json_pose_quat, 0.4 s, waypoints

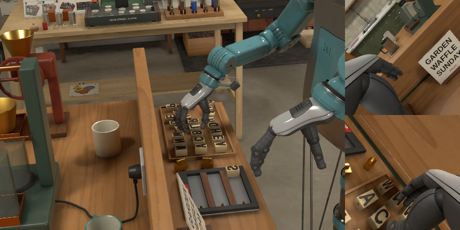R 394 -313 66, 0 0 -100, 100 8 0, 39, tips 15 20 124, 21 74 125, 4 75 125. L 416 341 312, 0 0 -100, -97 26 0, 96, tips 15 12 123, 21 -106 124, 4 -106 125. Base. Camera 834 1122 853, -23 -87 -44, -96 28 -5
{"right": {"position": [0.394, -0.313, 0.066], "rotation": [0.001, -0.680, -0.734, 0.001], "gripper": 0.039, "thumb": [0.015, 0.020, 0.124], "index": [0.021, 0.074, 0.125], "middle": [0.004, 0.075, 0.125]}, "left": {"position": [0.416, 0.341, 0.312], "rotation": [0.001, -0.609, 0.793, -0.001], "gripper": 0.096, "thumb": [0.015, 0.012, 0.123], "index": [0.021, -0.106, 0.124], "middle": [0.004, -0.106, 0.125]}, "base": [0.000, 0.000, 0.000]}

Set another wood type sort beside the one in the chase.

{"right": {"position": [0.410, -0.389, 0.059], "rotation": [0.001, -0.645, -0.764, 0.002], "index": [0.021, 0.073, 0.125]}}
